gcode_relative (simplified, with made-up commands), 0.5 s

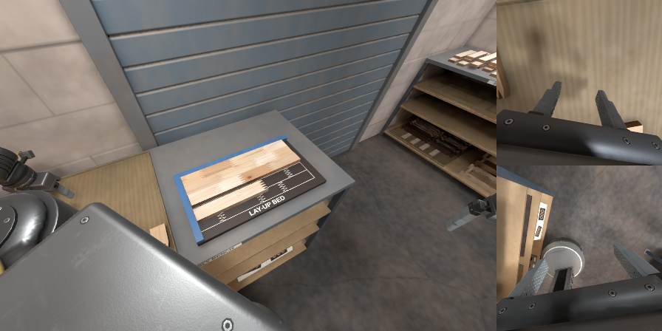R 505 -330 231, 0 0 -100, 0 -100 0, 110. L 127 778 80, 15 10 -98, 58 -81 1, 58. Base. Head 29 49. Camera 118 38 648, 58 32 -75, 48 -88 0

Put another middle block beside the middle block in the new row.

T2 G91 G1 X-65.7 Y99.0 Z0.3 A1.5 B-1.6 C12.2 S57.8
